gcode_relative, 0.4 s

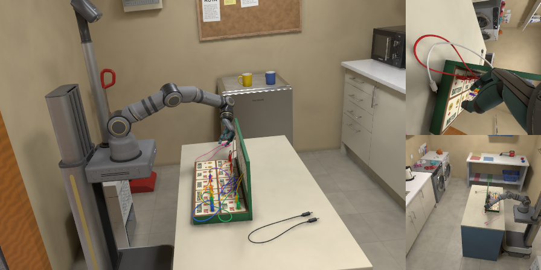R 517 31 110, -57 -41 -71, 58 -81 0, 16, tips 12 19 105, 13 60 105, 5 37 62. Base. Camera 452 -1464 756, -2 93 -37, 100 -2 -9

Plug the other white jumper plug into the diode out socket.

G91 G1 X-4.1 Y1.0 Z-38.4 A0.0 B0.0 C1.0 S16.4
